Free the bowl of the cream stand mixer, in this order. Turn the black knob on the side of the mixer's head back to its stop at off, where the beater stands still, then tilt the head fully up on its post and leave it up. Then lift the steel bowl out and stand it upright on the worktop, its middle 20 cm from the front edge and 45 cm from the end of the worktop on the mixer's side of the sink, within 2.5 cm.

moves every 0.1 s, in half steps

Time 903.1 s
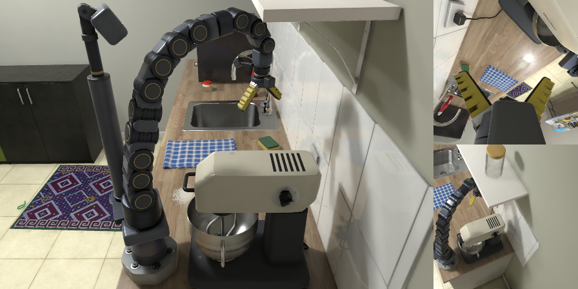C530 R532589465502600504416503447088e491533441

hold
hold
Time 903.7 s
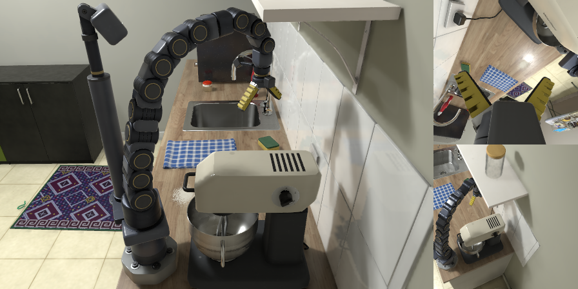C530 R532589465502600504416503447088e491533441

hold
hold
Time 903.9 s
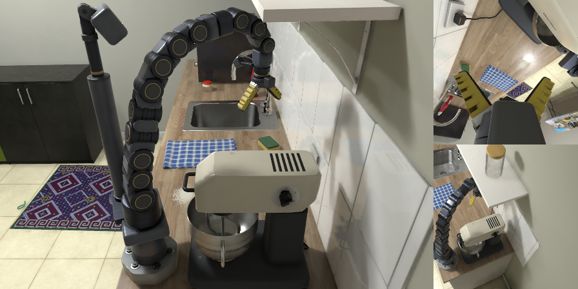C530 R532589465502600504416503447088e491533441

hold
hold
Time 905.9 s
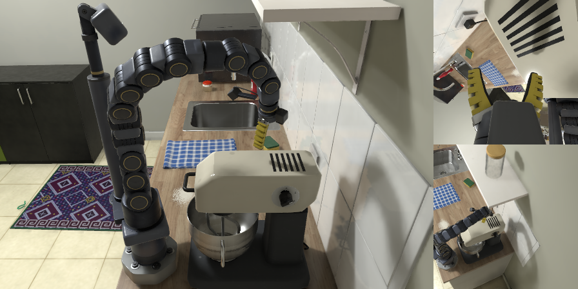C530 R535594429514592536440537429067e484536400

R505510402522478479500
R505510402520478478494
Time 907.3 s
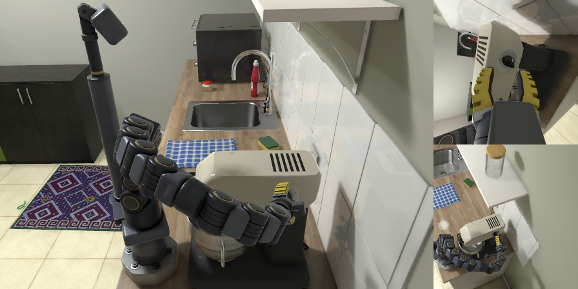C530 R538611385534543584519584449039e478571356

R501540508516490467500e509544479
R500540510515492468496e509544482
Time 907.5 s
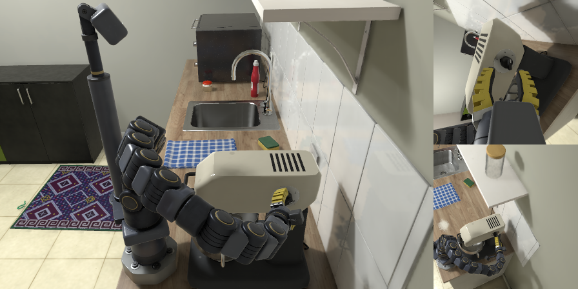C530 R538615386535533588531584455037e479576354

R499536507514494473500e510542485
R501528506510496477497e510534487
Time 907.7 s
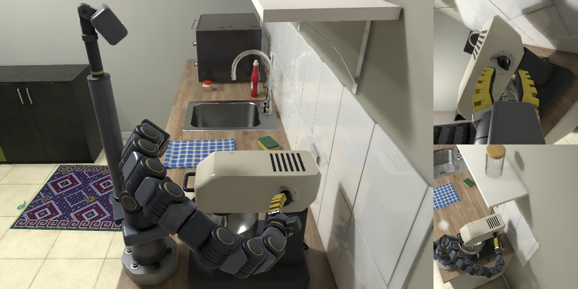C530 R538619387536525590540583460035e480580352

R499520504508496483500e509522492
R499512504506498489500
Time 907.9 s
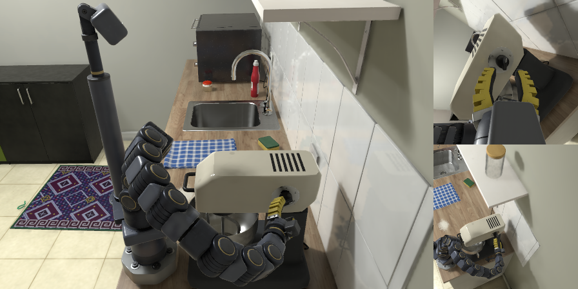C530 R538621387536521591545581463035e481583351

hold
hold
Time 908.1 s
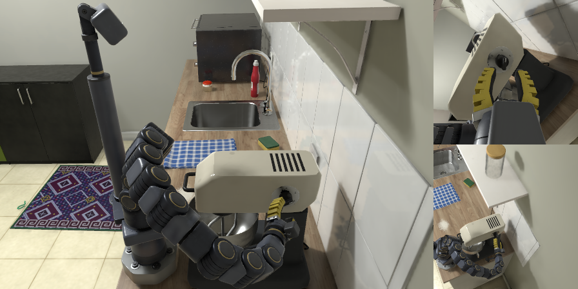C530 R538621388537520591546581464035e481584351

R500500500
hold
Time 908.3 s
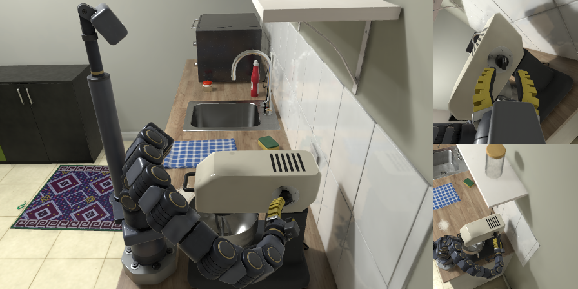C530 R538621387537520591546581464035e481584351

hold
hold
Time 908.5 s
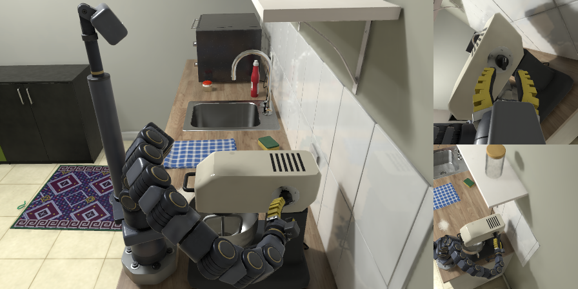C530 R538621387537520591546581464035e481584351

hold
hold
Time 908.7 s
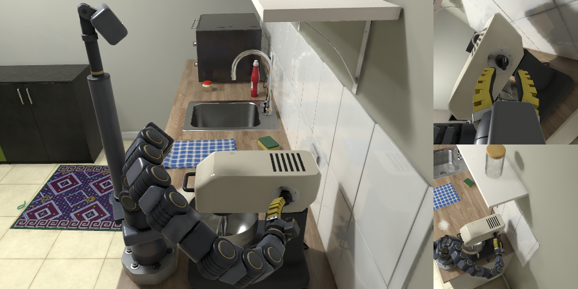C530 R538621388537520591546581464035e481584351

hold
hold
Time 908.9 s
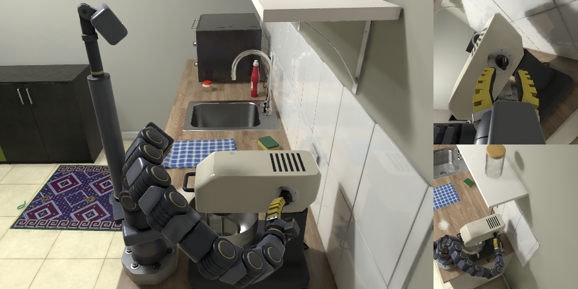C530 R538621387537520591546581464035e481584351

R502500504500496500500
R504502508504490501497e528498499
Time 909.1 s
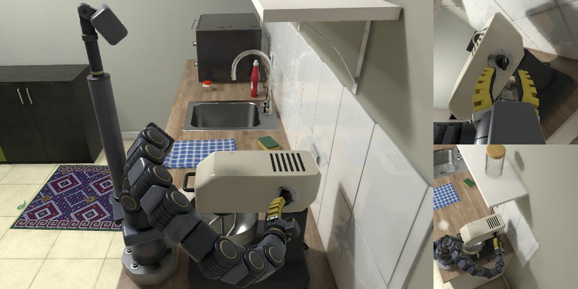C530 R539621388535520592547581465035e482584351

R507504513509484502500e550502498
R512506517513480503497e563506501
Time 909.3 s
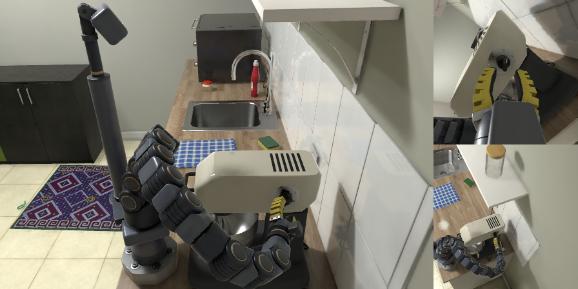C530 R539621390528516595548583471033e487584351

R513506523514480501500e565510505
R511504524512482501497e553510506
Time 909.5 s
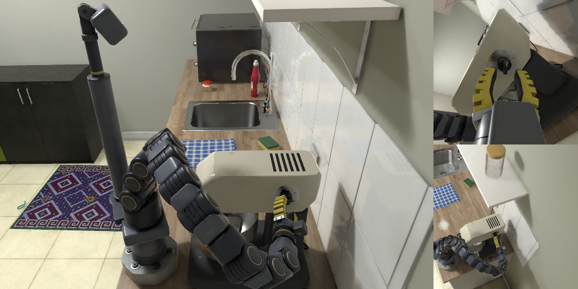C530 R541622392521511597549585479032e494585351

R509502525e535504507
R505502522502496501500
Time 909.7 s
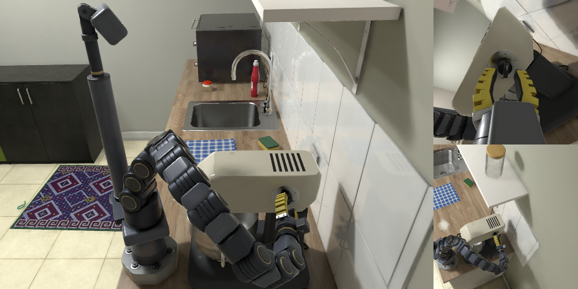C530 R541622395518510598549585482031e498586352

R503502512
hold
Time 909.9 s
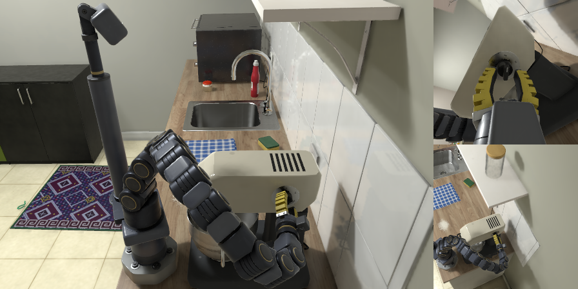C530 R542623396517510598549585483031e499586353

R500500500
R500498500500500500469
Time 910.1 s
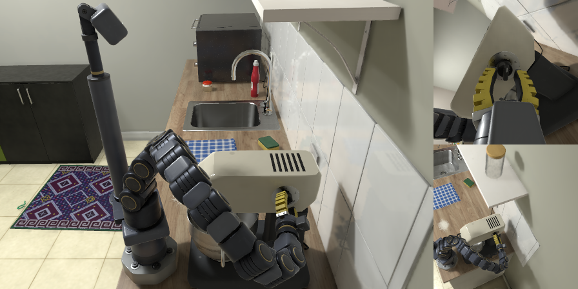C530 R542623396517510598549585483031e499586353

hold
R500500500
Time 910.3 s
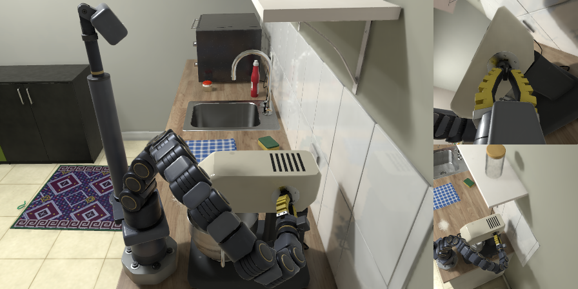C530 R542623396517510598549585482007e499586353

hold
R499498504501500496500
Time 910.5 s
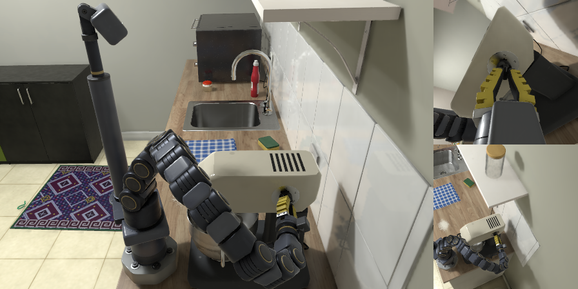C530 R542623395518510598549585482004e499586353

R499498504496498479500
R499498504492496458500
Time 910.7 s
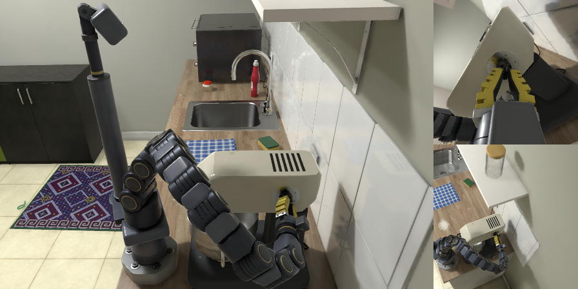C530 R542623395518510598558580481004e498586353

R501498506488492432500e502502501
R501498506484490411500e504500501
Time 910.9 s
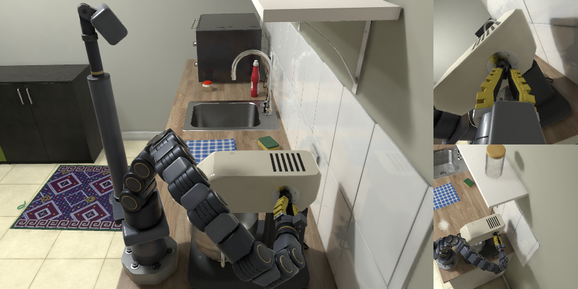C530 R542623395518510598578560480004e498586353

R501498506481490404500e504498501
R501498506482490407500e500500503
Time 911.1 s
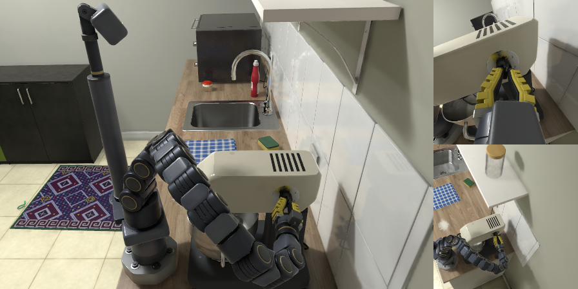C530 R542623395518510598594528480004e498586353

R501498506485492422500e503498502
R501498506489494440500e504498501
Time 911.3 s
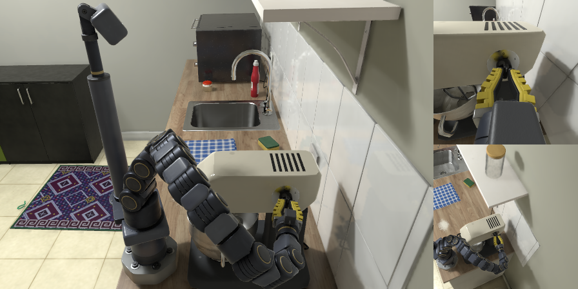C530 R542623395518509598598502482004e498586353

R501498506493496467500
R501500506497498488500
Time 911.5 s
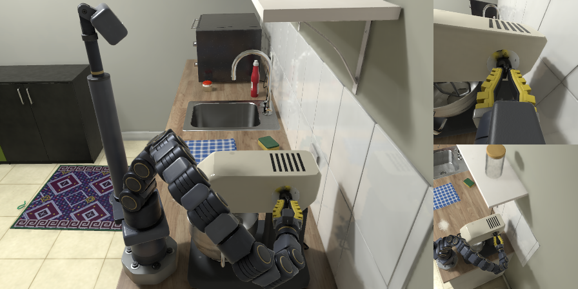C530 R542623395518510598598493482004e498586352

hold
hold
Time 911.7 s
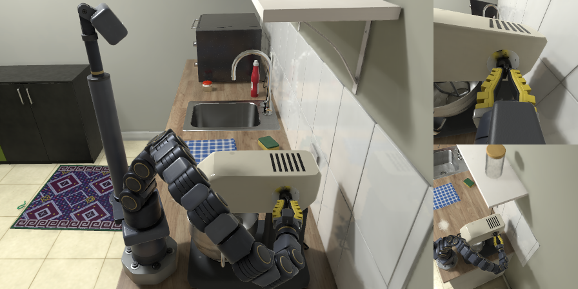C530 R542623395518509598598492482004e498586352

R501500506498498499519
hold
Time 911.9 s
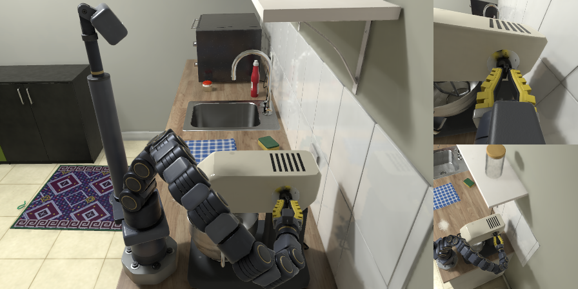C530 R542623396518510598598492483014e498586353

hold
hold
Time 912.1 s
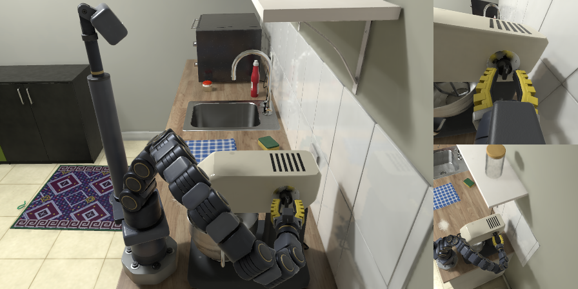C530 R542623396517510598598492483027e498586353

R498500499
R495498491502500501500
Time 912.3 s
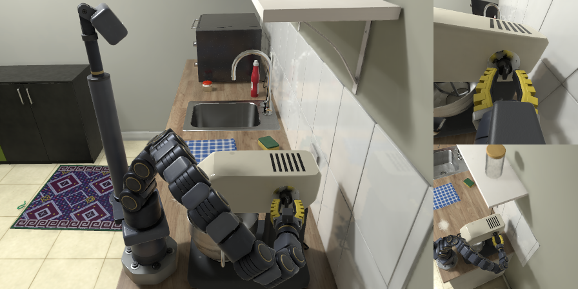C530 R541623396517510598598492483027e498586353

R490498480503500505507
R481498470503500512500
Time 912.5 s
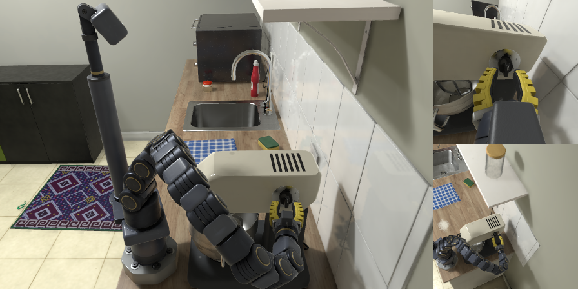C530 R540622393517509598598495483034e498586352

R469496468504500521500
R459496481508500529500
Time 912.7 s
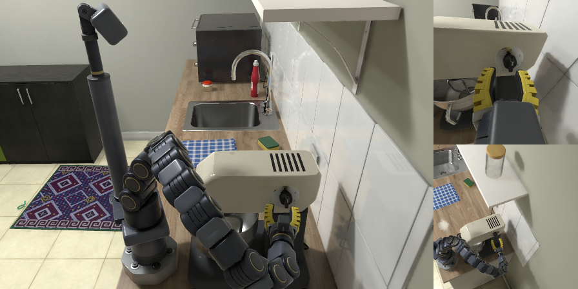C530 R536622390517509598598504483036e495586350

R455500495508500535500
R453502504510498536500
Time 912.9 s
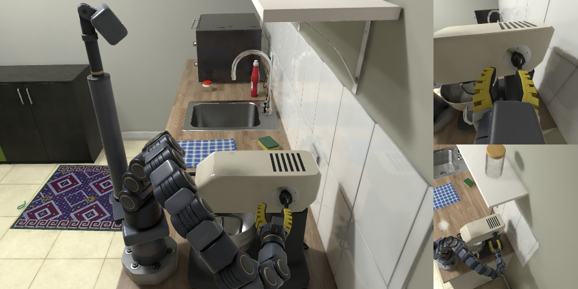C530 R531622390515508598597517483036e492585348

R455500505509498537500
R454500507509498537500
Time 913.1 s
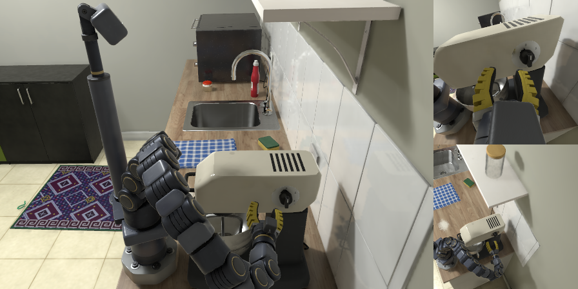C530 R527622390514507599594531485036e488585347

R454502507507498536500
R454502507507498536500
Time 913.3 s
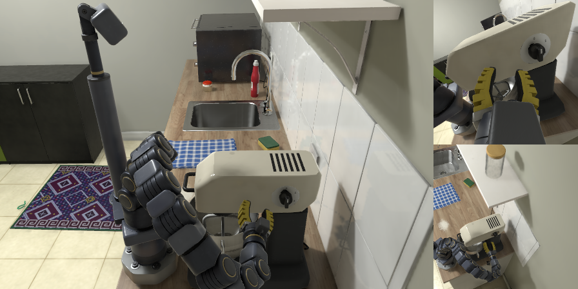C530 R522622391512507599589544486036e485584346

R454500507507498536500
R455500505507498536500e478488493
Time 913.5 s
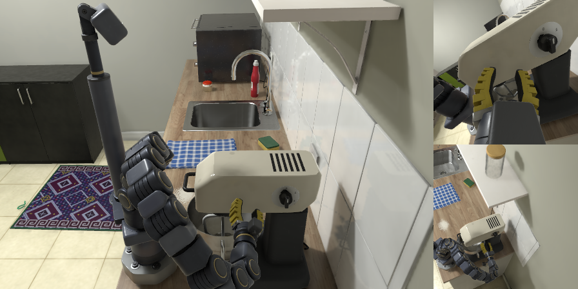C530 R517622392511506599582556488036e482584345

R454502507506498538503
R454502507506498538500
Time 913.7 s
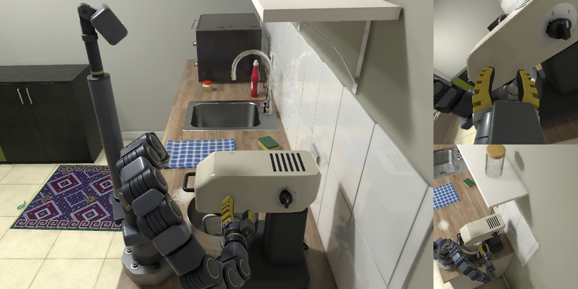C530 R511623393510505599573568490040e479582345

R455500505506498538500
R455500508506496538500
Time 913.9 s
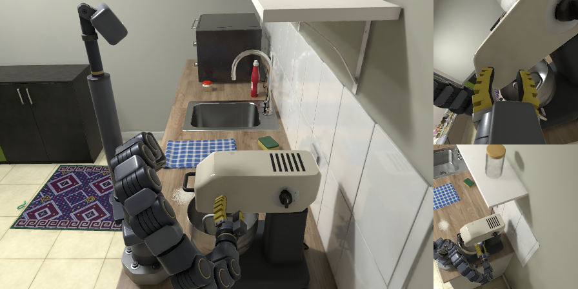C530 R506623393508504600562578492040e477582344

R455500508506496535500
R454502507504498537500
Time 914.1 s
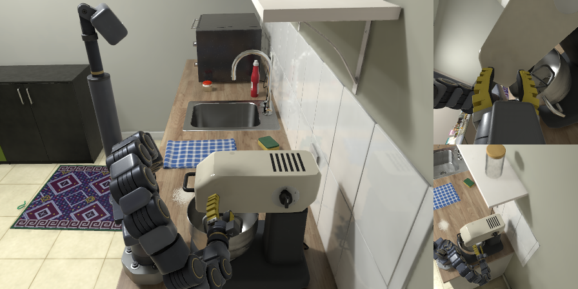C530 R502623394507503600552585494040e475581344

R454500507504498537500
R453500511506496538500
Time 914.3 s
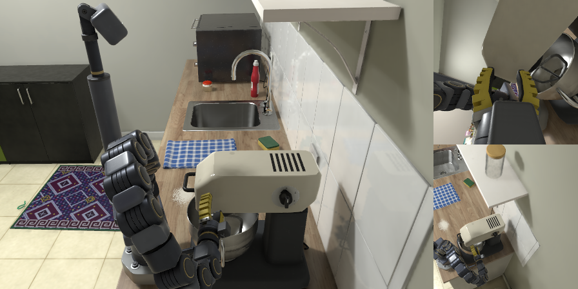C530 R496623395506503600539592496040e472580344

R452500513506496538500
R451502517504496537500
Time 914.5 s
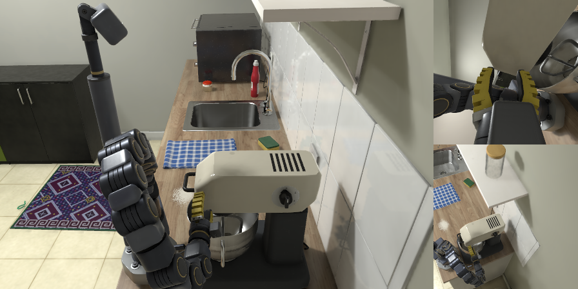C530 R491623396504501600525597498040e470579344

R450500522503496535500e493490509
R455500525504496531500
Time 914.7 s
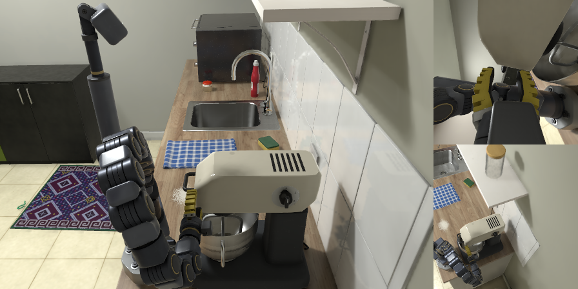C530 R486623399503501600513599499040e469578345

R461500523502496527500
R474498517502498520500
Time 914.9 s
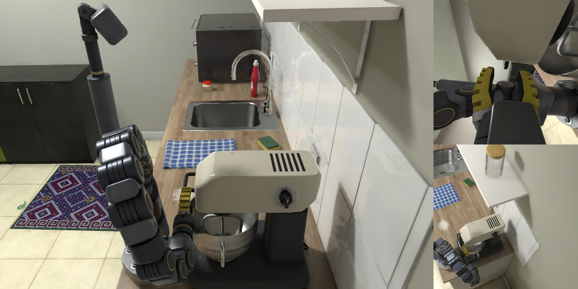C530 R482623401501500600503600500040e468578346

R484500510501498511500
R492500504
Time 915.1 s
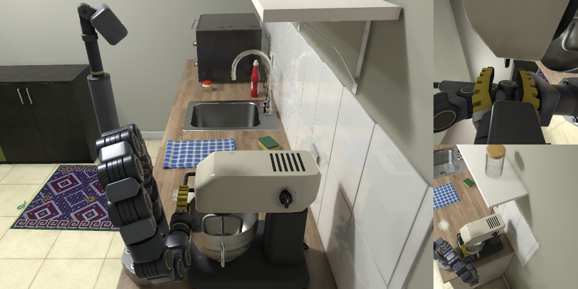C530 R481623402501500600500600500040e468578346

R497500500
hold
R501500498500500500500
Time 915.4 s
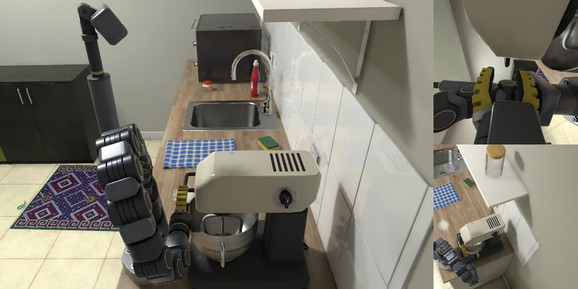C530 R480623402501500600500600500040e468578346

R502500501
R501502511
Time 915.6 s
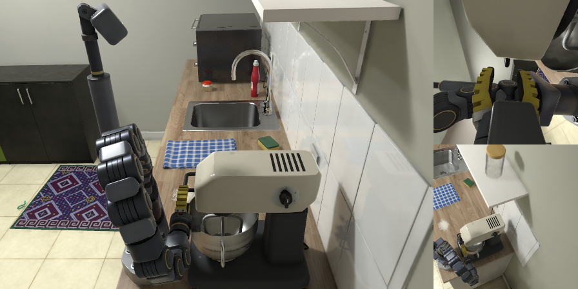C530 R481623403501500600500600500040e468578346

R500502523500500500496
R500502536
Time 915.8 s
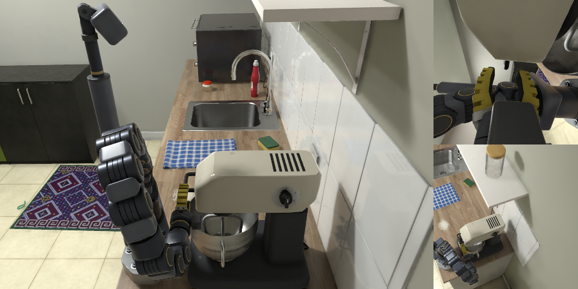C530 R481623406501500600500600500038e468578347

R499500543500500500495
R500500538
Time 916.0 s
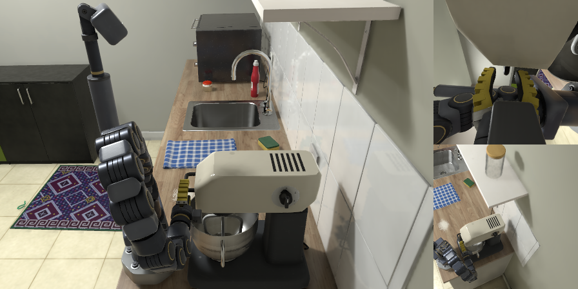C530 R481623410501500600500600500036e468579348

R502500527
R500498516
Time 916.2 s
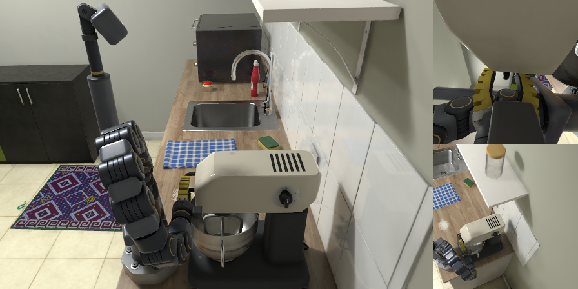C530 R481623413501500600500600500036e468579349

hold
hold
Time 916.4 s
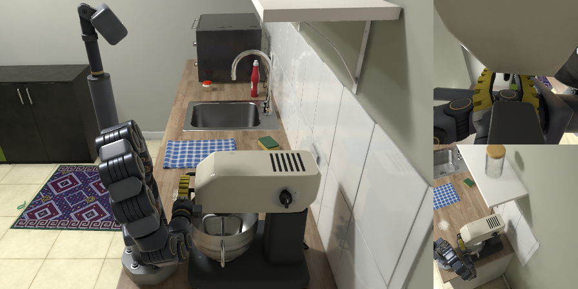C530 R481623413501500600500600500036e468579350

R498500499500500500464
hold
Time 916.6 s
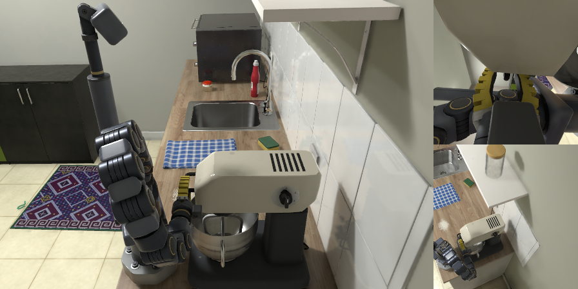C530 R480623413501500600500600500024e468579350

R500500500
hold
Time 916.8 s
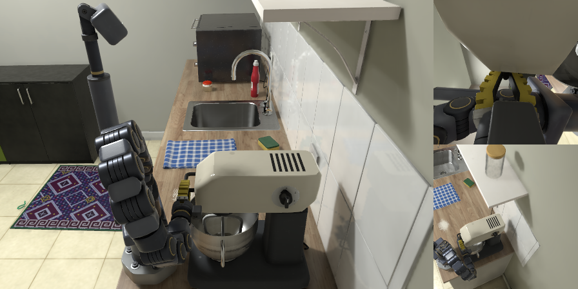C530 R480623413501500600500600500007e468579349

hold
R503492502500502503500
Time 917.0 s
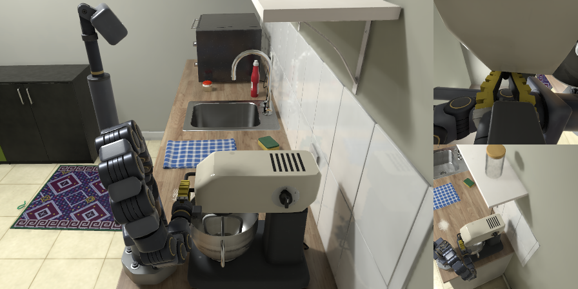C530 R480623413501500600500600500006e468579349

R505482504499504507500
R510462503502508514500
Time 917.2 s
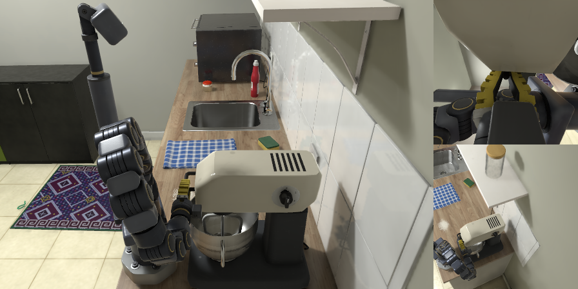C530 R481622413502502600497600498006e468577350

R516444502505510519500e497444536
R524430501503512525500
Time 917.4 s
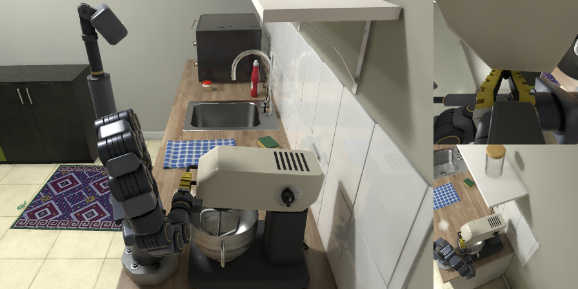C530 R482616413505501600488599499006e468571354

R532424502501514528500
R539420502499516530500e479422562
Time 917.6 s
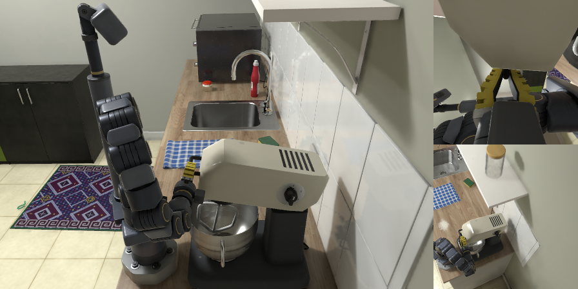C530 R485608413509503600477597499006e467563360

R543420501499518530500e467432558
R548424500498516529500e468442554
